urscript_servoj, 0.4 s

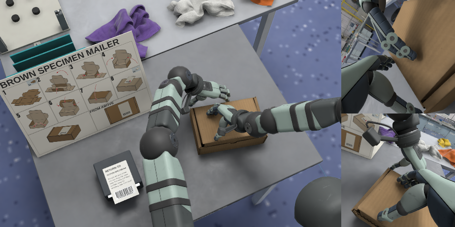R joints 125 0 36 108 15 16 20, 499 45 100, -10 45 -89, 99 1 -10, 77, tips 13 -4 104, 18 83 105, 4 87 105, -9 83 102. L joints 98 5 28 49 -13 -50 -81, 600 35 51, 1 0 -100, 1 100 0, 81, tips 13 21 97, 18 -100 98, 3 -100 99, -10 -100 96. Torso joints 695. Base. Camera 48 233 1287, 40 -5 -92, -16 -99 -2
servoj([2.1780, 0.0075, 0.6198, 1.8777, 0.2563, 0.2843, 0.3561]) # right
rq_move(12) # right
set_thumb([0.013, -0.004, 0.104]) # right
set_index([0.018, 0.083, 0.105]) # right
set_middle([0.004, 0.087, 0.105]) # right
set_ring([-0.009, 0.083, 0.102]) # right
servoj([1.7168, 0.0836, 0.4954, 0.8599, -0.2243, -0.8666, -1.4152]) # left
rq_move(0) # left
set_thumb([0.013, 0.021, 0.097]) # left
set_index([0.018, -0.100, 0.098]) # left
set_middle([0.003, -0.100, 0.099]) # left
set_ring([-0.010, -0.100, 0.096]) # left
set_torso([0.695])
set_base([0.000, 0.000, 0.0000])

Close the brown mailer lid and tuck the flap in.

servoj([2.1896, -0.3004, 0.7148, 1.6981, 0.7110, 0.1182, 0.3926]) # right
rq_move(197) # right
set_thumb([0.014, 0.036, 0.103]) # right
set_index([0.017, 0.060, 0.106]) # right
set_middle([0.004, 0.071, 0.105]) # right
set_ring([-0.010, 0.081, 0.102]) # right
servoj([1.7191, 0.0826, 0.4961, 0.8596, -0.2232, -0.8683, -1.4135]) # left
set_middle([0.003, -0.101, 0.099]) # left
set_torso([0.694])
set_base([0.000, 0.000, -0.0002])
